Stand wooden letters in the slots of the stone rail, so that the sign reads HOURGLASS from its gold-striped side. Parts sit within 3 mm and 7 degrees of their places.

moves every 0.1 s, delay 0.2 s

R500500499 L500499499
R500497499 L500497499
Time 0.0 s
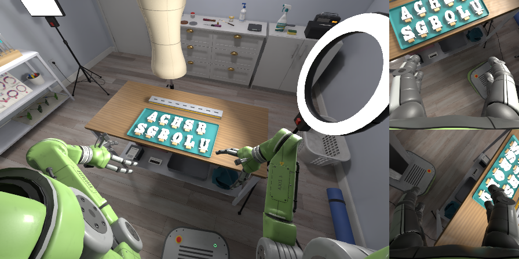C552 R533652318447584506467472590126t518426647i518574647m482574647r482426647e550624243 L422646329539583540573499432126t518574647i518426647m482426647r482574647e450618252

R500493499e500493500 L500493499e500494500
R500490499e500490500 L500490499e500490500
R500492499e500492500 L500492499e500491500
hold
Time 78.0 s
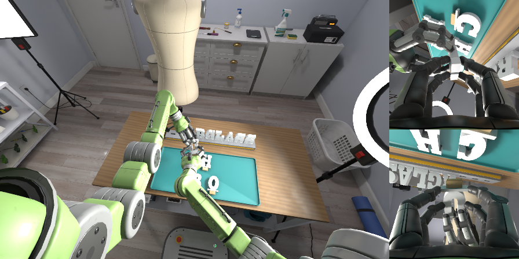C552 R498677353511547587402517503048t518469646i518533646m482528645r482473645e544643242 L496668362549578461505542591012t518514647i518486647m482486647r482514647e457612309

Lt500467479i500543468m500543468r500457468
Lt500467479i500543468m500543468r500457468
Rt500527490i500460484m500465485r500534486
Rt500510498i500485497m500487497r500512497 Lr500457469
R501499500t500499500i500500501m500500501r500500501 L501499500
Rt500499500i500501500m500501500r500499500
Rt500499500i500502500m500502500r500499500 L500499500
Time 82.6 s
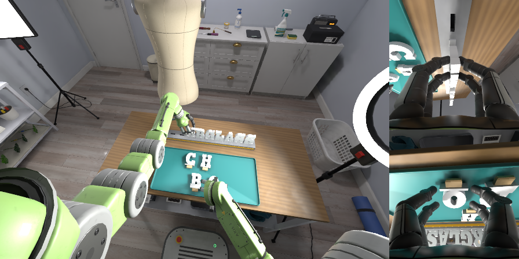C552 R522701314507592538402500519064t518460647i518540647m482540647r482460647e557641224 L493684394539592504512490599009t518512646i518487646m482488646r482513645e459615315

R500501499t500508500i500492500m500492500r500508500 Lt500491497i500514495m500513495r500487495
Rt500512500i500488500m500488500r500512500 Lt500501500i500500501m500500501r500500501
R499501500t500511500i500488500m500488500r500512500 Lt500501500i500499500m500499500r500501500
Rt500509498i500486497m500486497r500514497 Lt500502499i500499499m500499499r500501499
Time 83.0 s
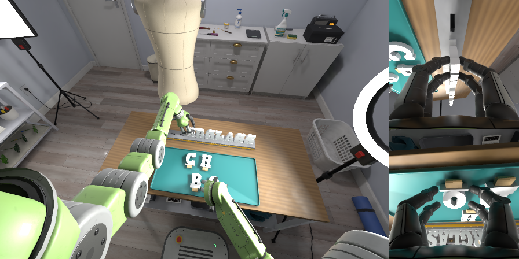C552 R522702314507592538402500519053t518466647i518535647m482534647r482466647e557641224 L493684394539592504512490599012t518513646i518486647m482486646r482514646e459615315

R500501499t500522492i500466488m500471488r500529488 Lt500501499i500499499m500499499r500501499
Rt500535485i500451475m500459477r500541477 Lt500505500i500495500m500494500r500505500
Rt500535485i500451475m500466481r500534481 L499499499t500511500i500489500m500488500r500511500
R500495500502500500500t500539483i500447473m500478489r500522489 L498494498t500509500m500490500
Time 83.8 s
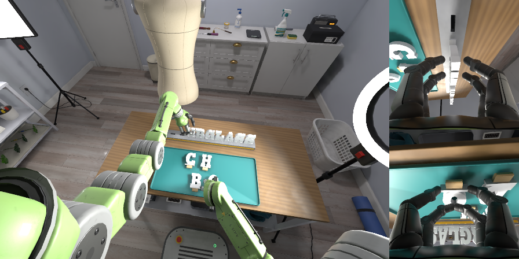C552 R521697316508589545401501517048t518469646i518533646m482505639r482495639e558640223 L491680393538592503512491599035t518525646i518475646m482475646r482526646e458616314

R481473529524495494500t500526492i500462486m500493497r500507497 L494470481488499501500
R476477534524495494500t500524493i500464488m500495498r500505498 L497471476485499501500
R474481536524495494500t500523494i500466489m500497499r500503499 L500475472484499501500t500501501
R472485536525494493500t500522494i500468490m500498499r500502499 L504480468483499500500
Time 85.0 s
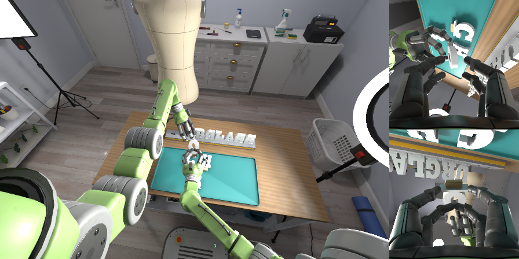C552 R498677351506517598402517504049t518468647i518533647m482507640r482493640e547646238 L493662366537582456507545589035t518526647i518475646m482475646r482526647e460602317

Rt500522494i500470491m500499499r500502499
Rt500521495i500471492m500499500r500501500
Rt500520495i500472492m500501500r500499500
Rt500519495i500473493m500501501r500498501 L501502498t500494500i500504501m500504501r500494500
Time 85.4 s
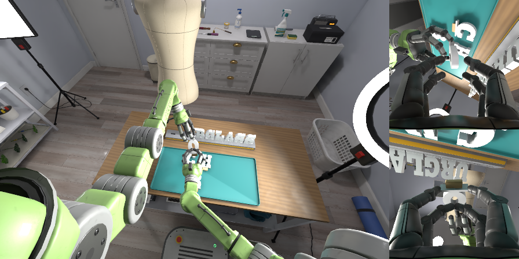C552 R498677351506516598402517503049t518468647i518533647m482507640r482493640e547646238 L493662366537582456507545589035t518526647i518475646m482475646r482526647e460601317

Rt500518495i500474493m500502501r500498501 L501506495499499501500
Ri500475494m500502501r500498501 L503510493t500494499i500504500m500505500
L505512491500499500500t500494500i500506500m500506500r500494500
L506512491t500494500i500506500m500506500r500494500
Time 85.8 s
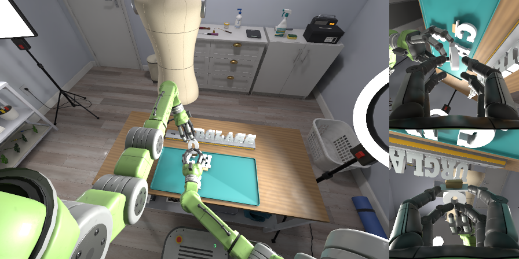C552 R498677351506517598402517503049t518468647i518533647m482509641r482491641e547646238 L493665364536582455506546589026t518520647i518478647m482478647r482520647e460603316

Ri500474493 L505510493m500505500r500494500
L503507494t500495500i500506500m500506500r500494500
Ri500472492m500499499r500501499 L502504496t500495500i500506500m500506500r500494500
Rt500519495 Lt500499500i500506500m500501500r500499500
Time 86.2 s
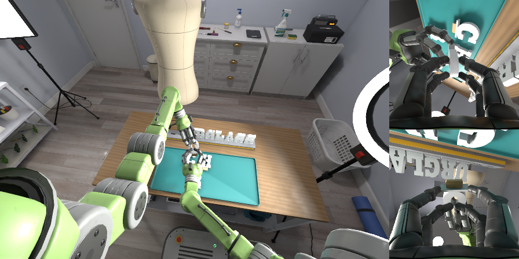C552 R498677351506517598402517503049t518468647i518534647m482509642r482491642e547646238 L495670362537582455506546589015t518515647i518484647m482484647r482514647e461607314

L501501498t500487494i500518492m500519492r500481491
R500498500t500520495i500471492m500498500r500502500 Lt500475486i500534480m500534480r500466479
Rt500520494i500470491m500498499r500503499 Lt500471483i500538475m500539475r500461474
Rm500498499 Li500538475
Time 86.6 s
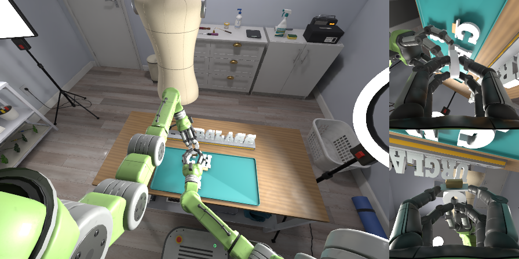C552 R498677351506517598402517503049t519469647i518533647m482508641r482492641e548646238 L496670362537582455506546589010t518513647i518487647m482486646r482512647e461607314

Rt500520495i500471492m500499500r500501500 Lt500470481i500541471m500541472r500459471
Rt500519495i500473492m500501500r500499500 Lt500469480i500543469m500543470r500457469
Rt500509498i500486497 Lt500468480i500544468m500544469r500456468
R500499500t499500500i500499500m500500499r500501500 Lt500468479i500544467m500544468r500456467
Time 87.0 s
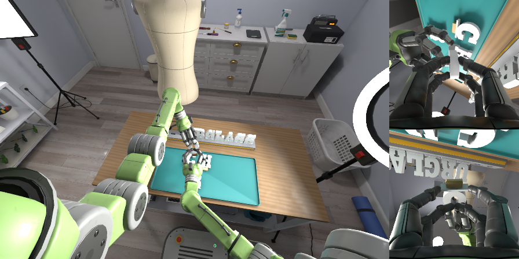C552 R498677351506517598402517503049t519469647i518534647m482508641r482492641e547646238 L496670362537581455506546589009t518512646i518487646m482486646r482512646e461607314

Rt500499500i500501500m500501500r500499500 L501499500
R500499501t500499500i500501500 L501500501
R501499502t500499500i500502500m500502501r500497500 L501500501
R501500502t500498500i500503500m500503501r500497501 L501499502
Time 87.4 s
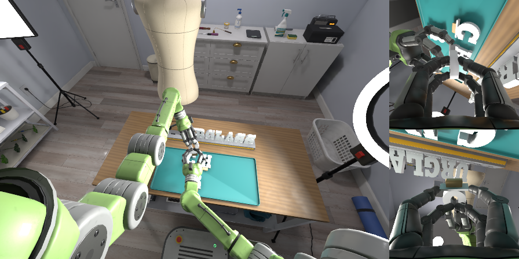C552 R498677352506516598402517503054t519466647i518535647m482508640r482492641e547646238 L496670362537581455506546589009t518512646i518487646m482486646r482511646e461607314

R501499498498501501500t500492500i500508500m500517504r500483504 L499498506503501501500
R501498492494501502500t500490500i500509500m500526505r500474505 L496498512509501502500
R504499487488503503500t500494499i500505499m500525504r500475504 L490498520515502502500
R510503483482505505500t500499499i500501499m500517502r500483502 L481499526520503503500
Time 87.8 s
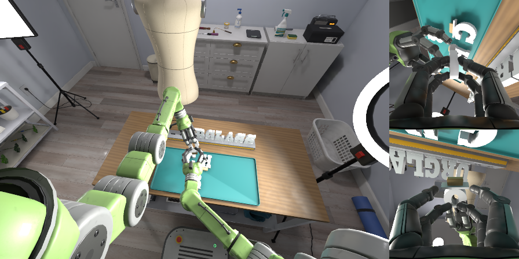C552 R498677351507521598401516504067t519459647i518541647m482522644r482478644e548645238 L495670365535584460506541591009t518512646i518487646m482486646r482511646e461608314

R516509485477506506500t500503500i500497500m500509501r500491501 L473501533522504504500
R522516491475506507500i500497500 L465505538523503505500
R524521498474506507500 L465508539522503505500
R524523503474506507500m500501500 L471511536518503504500
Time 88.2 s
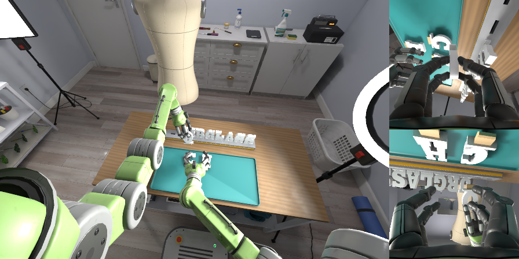C552 R506683346511554583401508508066t519460647i518541647m482539646r482461647e550644236 L482672383529595489510509599009t518511646i518487646m482486646r482511646e458613313

R520523505474506507500m500501500r500499500 L482513530514502503500
R515522505474506507500 L494515522510501502500
R510517504476506507500 L502513513
R505512502480505505500 L506509507503500501500
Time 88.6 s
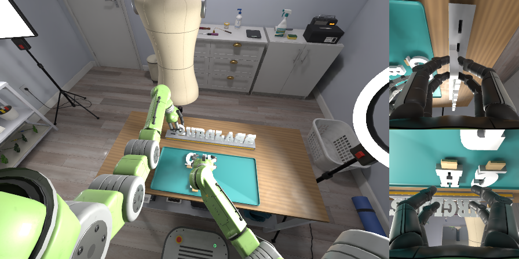C552 R514694347510582556401501515065t519460647i518540646m482539646r482461647e546643242 L476678395525597504513493599009t518511646i518487646m482486646r482511646e455615314

R503507500487503503500 L505504502
R501502499 L503501499
hold
hold
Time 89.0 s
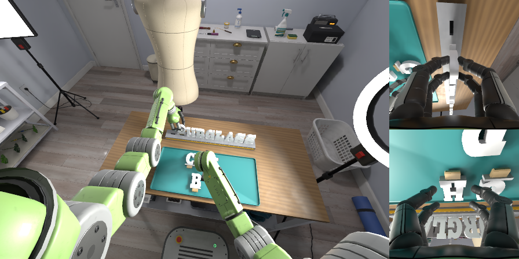C552 R514697347508590543402500518065t519460647i518540646m482540646r482460647e542641250 L478680396525597505513491599009t518511646i518487646m482486646r482511646e456614315

L500499499t500469480i500545466m500545467r500457468
R501500499 L500500499499500500500
R502502499 L500500499498500500500
R502503499 L500501498498500500500
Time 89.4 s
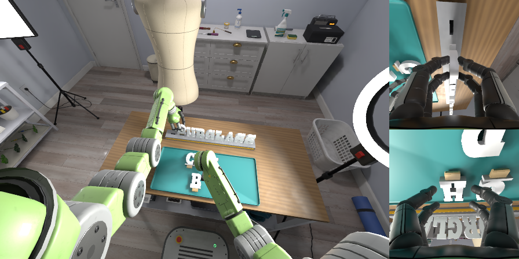C552 R514697347508590543402500518065t519460647i518540646m482540646r482460647e542641250 L478681396525597505513492599009t518511646i518487646m482486646r482511646e456614316

R501504499 L500502498
R500505499 L500503498
R500505498 L500504498
R500505498 L500505499
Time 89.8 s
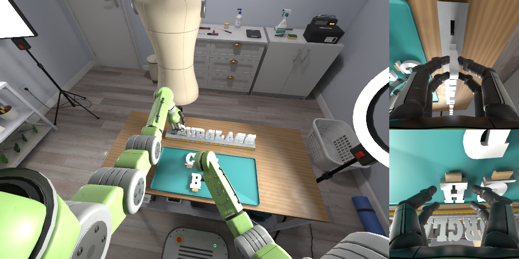C552 R515699347508590543402500519065t519460647i518540646m482540646r482460647e542641250 L478682396525597503513493599009t518511646i518487646m482486646r482511646e456613317

R501505499 L500505499
R501504500 L500505499
R500501499 L501504499
L500502499
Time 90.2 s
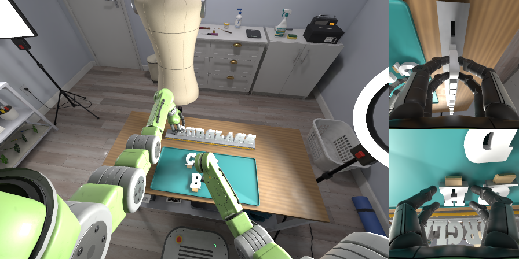C552 R515701347508590543402500518065t519460647i518540646m482540646r482460647e542642250 L478685396525597503513493599009t518511646i518487646m482486646r482511646e456613317

L500501498
hold
hold
R501500499t500503500i500497500m500497500r500503500 Lt500475487i500537477m500536478r500465479
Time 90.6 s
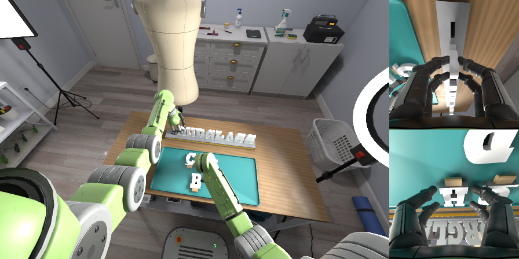C552 R515701347508590543402500518065t519460647i518540646m482540646r482460647e543642250 L478685396525597503513493599009t518511646i518487646m482486646r482511646e456613318

R501501500t500508500i500492500m500492500r500508500 Lt500491497i500514495m500514495r500487495
R500502499t500512500i500488500m500488500r500512500 Lt500501500i500500501m500500501r500500501
R500501499t500511500i500488500m500489500r500511500 Lt500501500i500499500m500499500r500501500
R500501499t500510497i500486497m500486497r500514497 Lt500502499i500499499m500499499r500501499
Rt500523492i500466488m500471489r500529489 Lt500502499i500499499m500499499r500501499
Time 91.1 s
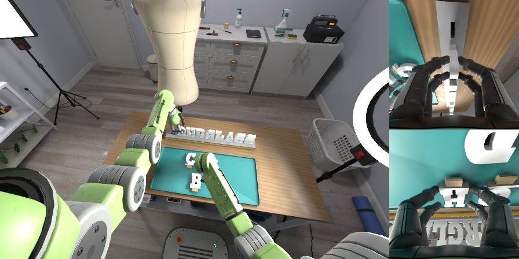C552 R515701347508590543402500518051t519467648i518534647m482530647r482470647e543642250 L478685396525597503513493599014t518514646i518484648m482484647r482513647e456613318

Rt500535484i500451475m500458477r500542477 Lt500505499i500495499m500495499r500506499
Rt500536485i500450476m500466481r500534481 L500498499t500511501i500489500m500489500r500512500
R500497499501500500500t500540483i500448473m500479488r500522488 L499492498t500509501i500491500m500491500
R500493499504499499500t500536485i500451477m500483492r500517492 L498486497m500495500r500507501
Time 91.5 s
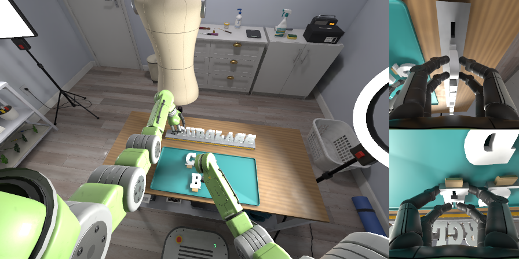C552 R515702347508590543402500519048t519469646i518533646m482505637r482495637e543642250 L477685396525597503513493599024t518519646i518480646m482480646r482519646e456613317

R499485499510498497500t499534487i500453480m500485494r500515494 L498477494498499499500m500499500
R497480498516496496500t499532489i500456483m500487495r500512495 L499471489495499498500
R494476499521495495500t500529490i500459484m500490495r500510495 L503467483492498496500
R491475500524495494500t500526492i500462487m500493497r500507497 L507467477488497495500
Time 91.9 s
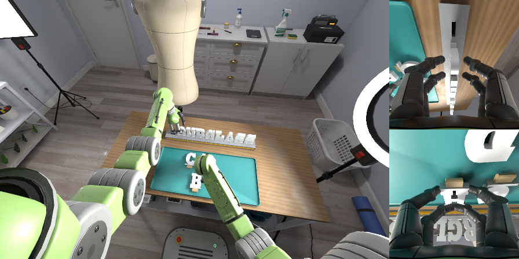C552 R514696347510583554401501515048t518469646i518533646m482505639r482495640e545642244 L477677394526597501512496599035t518525647i518474647m482475646r482526647e455613316

R486474501525495494500t500523493i500465489m500496498r500504498 L511470473485497494500
R483476502524494494500t500521494i500468490m500498499r500502499 L515475470483497493500
R480480504524494493500t500520495i500470491m500499500r500501500 L518481467482497492500
R478482505525495493500i500471492m500501500r500499500 L520486466482497492500
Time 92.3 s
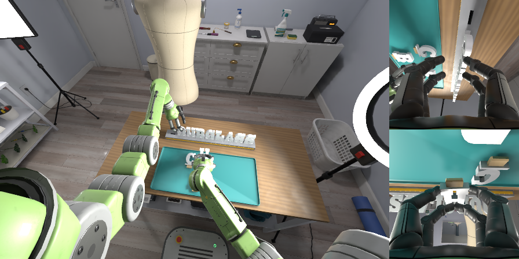C552 R510686348511562577401505510049t518469646i518534647m482506640r482494640e549644237 L480666385533594487508511599035t518525647i518474647m482475646r482526647e455609316

R479486504525494494500t500519495 L520491469482496493500
R482490502524494494500i500472492m500501500r500499500 L518496473482496493500
R487493501520495495500i500473493 L514500480485497494500
R492494501515496496500t500520495i500471492m500499500r500501500 L509502487489498495500
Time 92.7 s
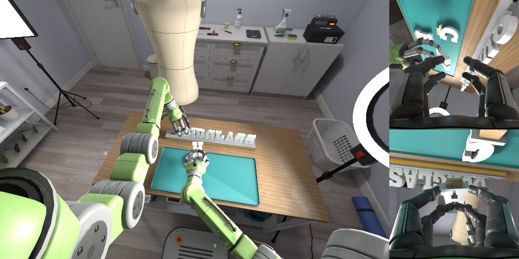C552 R500678351508526596401514505049t518469647i518533647m482508640r482492640e548645238 L489661370545582465504537593035t518525647i518474647m482475646r482526647e456604315

R496496500508498498500t500521494i500470491m500497499r500503499 L505502493494499497500
R499498499503499500500i500469491 L502500497
Ri500470491m500498499r500502499
Rt500520495i500471492m500499500r500501500
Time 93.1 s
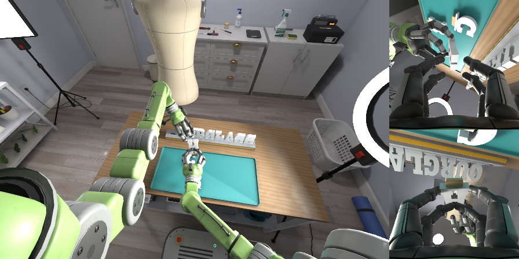C552 R497676351505513599401517503049t518469647i518533647m482507640r482493640e547646238 L492661366549576458505546589035t518525647i518474647m482475646r482526647e456603316

Rt500519495i500472492m500501500r500499500
hold
Rt500518496i500474493m500502501r500498501 L501502497t500495500i500505500m500504500r500495500
Ri499473492m500501500r500499500 L502505494501500499500
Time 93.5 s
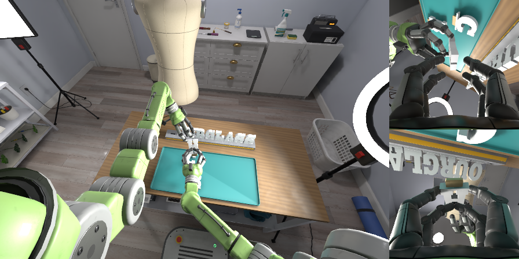C552 R497676352505512599401517503049t518469647i518533647m482508641r482492641e547646238 L492661367549576458505546589035t518525647i518474647m482475646r482526647e456603317

Rt500520495i499471492m500498500r500502500 L504509491502500499500t500495500i500505500m500504500r500495500
L507511490t500495500i500505500m500504500r500495500
Ri499472492m500499500r500501500 L508511491t500495500i500505500m500504500r500495500e503513494
Rt500518495i499474493m500501500r500499500 L507510493t500495500i500505500m500504500r500495500e503510496
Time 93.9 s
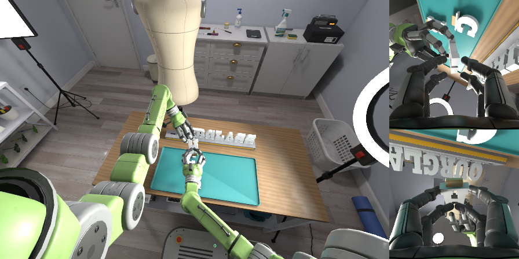C552 R497676352505512599401517503049t519469647i518533647m482507641r482493641e548646238 L494665364550577459505544589024t518519647i518479647m482479646r482520647e456607313

Rt500516496i499476494m500504501r500496501 L505507496t500495500i500505500m500504500r500495500e502506498
Ri499478495m500505502r500495502e498497502 L503503497t500495500i500505500m500504500r500495500e501504499
Ri499478495 L501502497t501500500i500502500m500504500r500495500
Rt500518495i499473492m500499499r500501499 Lt500501500i500500499m500504501r500495500
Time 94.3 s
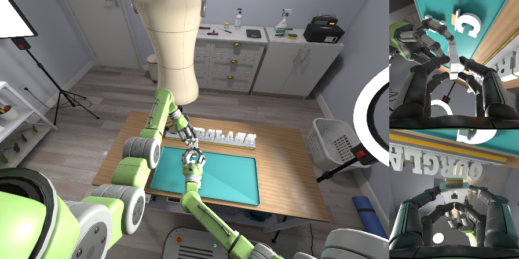C552 R497676352505513599401517503050t519468647i518534647m482511642r482489642e547646238 L496668362550577459505544589014t518514647i518484647m482484646r482514647e457610311

Rt500520494i499471491m500495497r500506497 Lt500486494i500519492m500517493r500482492
Ri499470491m500494497 Lt500473486i500536479m500534480r500465478
Rt500521494i499470491 Lt500465478i500546466m500545466r500454464
Ri499470491 L501499499t500467479i500545467m500544468r500456466
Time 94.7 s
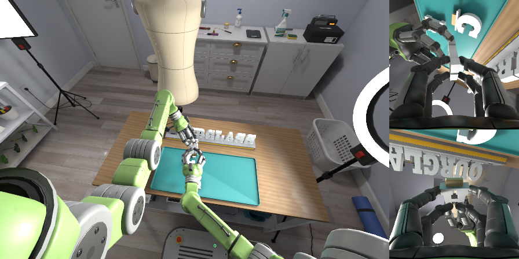C552 R497676352505512599401517503049t519469647i518534647m482508640r482493640e547646238 L496668362550576459505545589010t518512646i518486646m482486646r482512647e457610311

Rt500520494i499471491m500499500r500501500
Rt500519495i499472492m500501501r500499501
Rt500514497i499479496
R500499499t500505499i500493499m500500499r500500499
R501499500t500499500i500501500m500500499r500500499 L500499500
R501499501t500499500i500501500m500501500r500499500 L501499501
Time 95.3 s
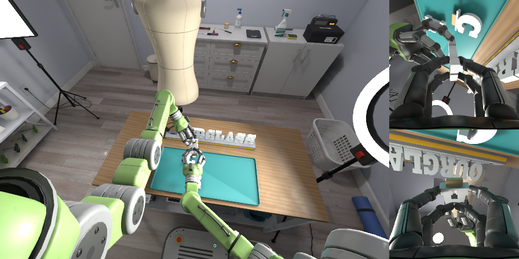C552 R497676352505512599401517503051t519468647i518534647m482508640r482492640e547646238 L496668362549577459505545589009t518511646i518486646m482486646r482512646e457610312

R500500501t500498500i500502500m500502500r500498500 L501499501
R500500502t500498500i500502500m500503501r500497501 L501499501
R501499501t500495500i500505500m500509502r500491502 L500499503501500500500
R501498497499500500500t500490499i500510500m500524505r500476505 L497499508505501501500
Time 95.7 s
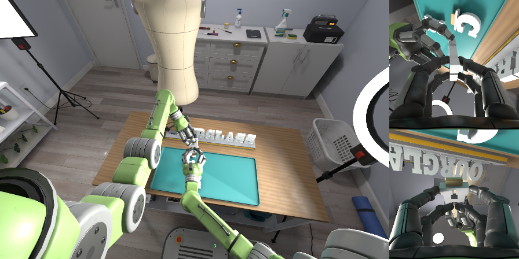C552 R498676353505512599401517503055t519465647i518536647m482509640r482491640e547646239 L496668363550577459505545589009t518511646i518486646m482486646r482511646e457610312

R502498491496500500500t500493499i500507500m500526505r500474505 L492499514509501502500
R504496486492500501500t500497500i500503500m500521504r500479504 L482498520513502503500
R507495482489500502500t500502500i500498500m500512502r500488502 L472499524516502503500
R513493481485501502500i500496500 L462501527517502504500
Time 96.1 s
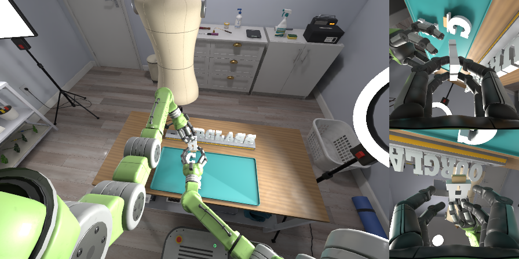C552 R498676350505519598401516502071t519457646i518544647m482534646r482466646e549645236 L492669369547582467506534594009t518511646i518486646m482486646r482511646e456611313

R517492481482501502500m500503500r500497500 L455503529517503504500r500457468
R520491483481500503500 L453504530518503504500
R523491486481500503500 L455507530517502504500
R525491488481500503500r500499500 L462510529515502503500
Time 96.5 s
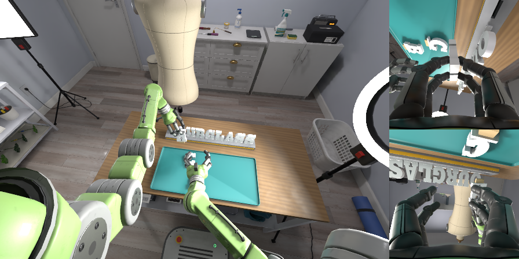C552 R505673342504542591401513498065t519459647i518540647m482539647r482461647e556643230 L474670383542590487509510599009t518511646i518486646m482486646r482511646e450613314

R525492490481500503500 L472512527513502503500
R522493492481501503500 L487513522509501502500
R519493494481501502500 L498513517506500502500
R515495496484500502500 L504509511
